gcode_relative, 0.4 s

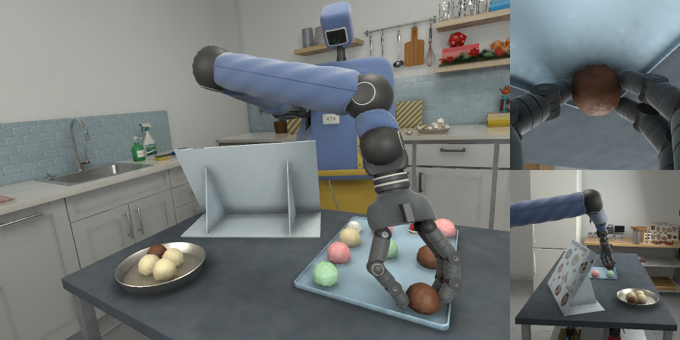R 905 95 33, 32 19 -93, -20 97 13, 43, tips 0 -34 177, 15 32 179, -15 32 179. Camera 1425 -34 371, -94 -26 -20, -25 96 -9

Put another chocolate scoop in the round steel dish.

G91 G1 X0.6 Y0.1 Z-0.2 A0.0 B0.0 C0.0 S27.0
M100 (thumb) 0.0 1.4 -2.2
M100 (index) 0.0 -0.3 -1.6
M100 (middle) 0.0 1.1 -1.3
